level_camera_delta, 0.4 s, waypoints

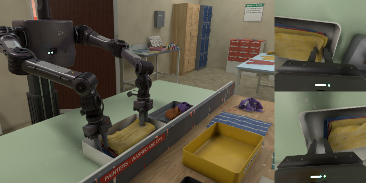R -146 495 761, 16 99 3, 63 -13 77, 26. L 32 497 984, 0 99 -15, 62 12 77, 25. Base. Camera 562, 0 31 95, 100 0 0

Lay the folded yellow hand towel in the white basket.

R500394501 L500395500500500500499 B500500500
